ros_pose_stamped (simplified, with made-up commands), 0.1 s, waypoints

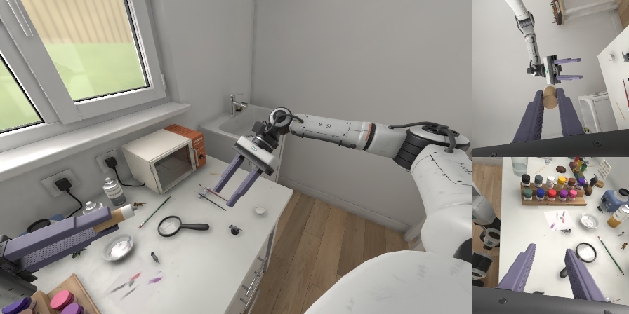R 445 -224 217, 0 74 -67, 99 7 8, 52. L 429 27 316, 1 -100 0, 9 0 -100, 22. Base. Head -35 34. Camera 143 -51 580, 68 -47 -56, -57 -82 0
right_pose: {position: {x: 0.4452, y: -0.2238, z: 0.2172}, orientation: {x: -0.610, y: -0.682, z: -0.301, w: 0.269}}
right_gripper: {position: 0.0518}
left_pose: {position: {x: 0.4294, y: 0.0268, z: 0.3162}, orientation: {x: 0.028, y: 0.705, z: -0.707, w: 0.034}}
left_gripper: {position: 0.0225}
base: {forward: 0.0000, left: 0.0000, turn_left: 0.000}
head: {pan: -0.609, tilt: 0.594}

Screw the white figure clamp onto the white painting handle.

right_pose: {position: {x: 0.4517, y: -0.2816, z: 0.1795}, orientation: {x: -0.610, y: -0.747, z: -0.205, w: 0.166}}
left_pose: {position: {x: 0.4294, y: 0.0268, z: 0.3164}, orientation: {x: 0.030, y: 0.706, z: -0.707, w: 0.036}}
left_gripper: {position: 0.0000}
head: {pan: -0.601, tilt: 0.592}
